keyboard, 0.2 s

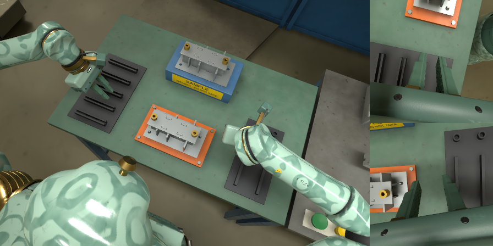R 195 683 245, 11 90 43, 97 0 -25, 34. L -203 702 383, 41 90 -17, -39 1 -92, 17. Base. Camera 859, 5 92 38, 100 -5 0

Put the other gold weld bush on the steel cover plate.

esc
